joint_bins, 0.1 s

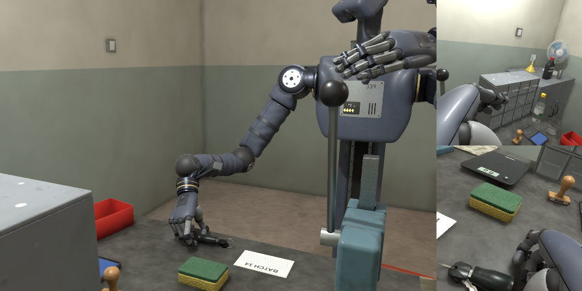R joints 17 28 4 83 53 -67 -7, 582 -333 5, 1 38 -92, 100 7 4, 26, tips 16 18 106, 17 75 107, 6 43 73, -10 40 64, -21 39 58. L joints 65 16 -19 88 74 -75 35, 607 22 451, -11 -81 -57, -90 33 -29, 96, tips 15 12 123, 21 -106 124, 4 -106 125, -13 -107 122, -28 -104 102. Torso joints 616. Camera 1345 93 473, -88 -43 -23, -44 90 -1

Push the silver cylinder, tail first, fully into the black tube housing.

128 129 122 137 114 125 137 68 128 128 128 128 128 128 128 128 128 128 128 129 128 128 128 128 128 128 128 128 128 128 255 128 128 128 128 128 128 128 128 128 128 128 128 128 128 128 128
